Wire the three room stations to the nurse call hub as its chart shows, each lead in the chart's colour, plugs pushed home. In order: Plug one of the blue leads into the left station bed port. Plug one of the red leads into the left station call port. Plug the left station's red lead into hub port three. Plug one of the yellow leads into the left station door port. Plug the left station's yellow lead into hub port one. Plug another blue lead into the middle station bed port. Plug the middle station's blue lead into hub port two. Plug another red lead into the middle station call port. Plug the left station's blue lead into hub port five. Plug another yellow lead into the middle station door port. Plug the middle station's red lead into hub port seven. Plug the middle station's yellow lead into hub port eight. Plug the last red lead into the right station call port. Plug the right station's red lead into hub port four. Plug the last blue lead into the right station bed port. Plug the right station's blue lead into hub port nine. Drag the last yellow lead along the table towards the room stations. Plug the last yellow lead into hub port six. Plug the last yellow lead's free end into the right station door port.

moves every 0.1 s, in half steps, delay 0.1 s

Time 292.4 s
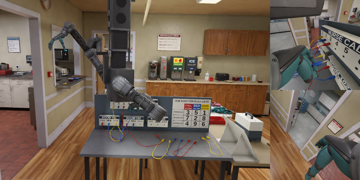C511 R337500689499600500407499464096t515488623i521606624m504606625r487607622e390509763 L503639700500587549600501498002t518466606i518441607m507455562r490456556e546606584

L501502558e505518561
L499510533e500510534
L500506513t501491496i502509494
L502502501
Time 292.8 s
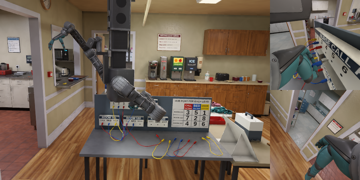C511 R337500689499600500407499464096t515488623i521606624m504606625r487607622e390509762 L504638710500587549600501499002t518466606i518441607m507455563r490456556e547611597

hold
hold
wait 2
L500504503
L502508507500502500500
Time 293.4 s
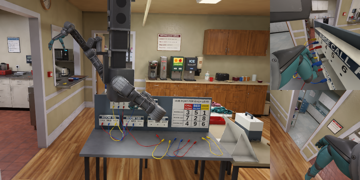C511 R337500689499600500407499464096t515488623i521606624m504606625r487607622e390509762 L504639710500587550600501498002t518466606i518441607m507455563r490456556e547611597

L502510510
L502508510500502500500
L501506511500502500500
L501502511
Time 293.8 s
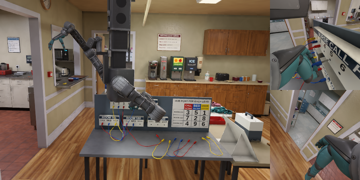C511 R337500689499600500407499464096t515488623i521606624m504606625r487607622e390509762 L505640712501587550600501497002t518466606i518441607m507455563r490456556e547611598

L501500511
L501498508
L500494510t502489495i503512493
L501490508500500500500t502487493i503514491
